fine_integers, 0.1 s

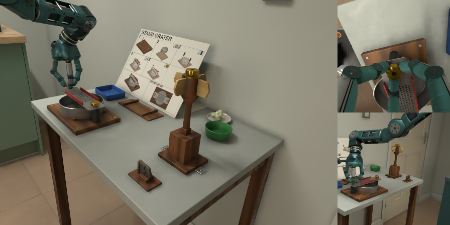R 406 319 94, 0 0 -100, 94 -33 0, 21, tips 0 -18 152, 17 10 152, -17 10 152. Base. Camera 458 -630 411, 31 85 -42, 95 -32 7
40604,31920,9449,-25586,-18164,9,2112,0,-1788,15217,1655,955,15191,-1697,980,15192,0,0,0

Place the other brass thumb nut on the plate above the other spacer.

40678,31871,9257,-25579,-18174,-3,635,0,-686,14717,363,260,14576,-380,270,14569,19,0,-1
